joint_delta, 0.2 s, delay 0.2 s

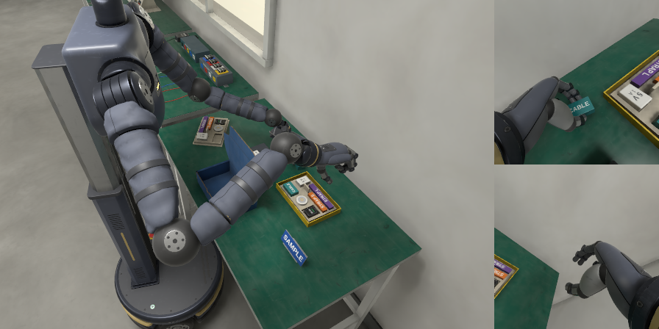R joints 18 57 -16 116 35 -53 18, 579 -332 1133, 41 -8 -91, 89 27 38, 48, tips 15 15 125, 23 78 125, 6 78 126, -10 40 66, -21 39 60. L joints 31 6 -37 52 26 -34 30, 633 42 822, 0 -38 -93, -100 1 0, 29, tips 15 -23 124, 23 -68 126, 6 -67 126, -10 -40 58, -21 -40 53. Torso joints 859. Base. Camera 205 -879 1753, 15 70 -69, 98 -21 1

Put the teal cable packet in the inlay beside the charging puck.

R499500500501499500501501t500499499i500500500m500500500r500500500l500500500 L490521510591481431528485t501488497i499504499m500507498r499499498l500499498 B500500500
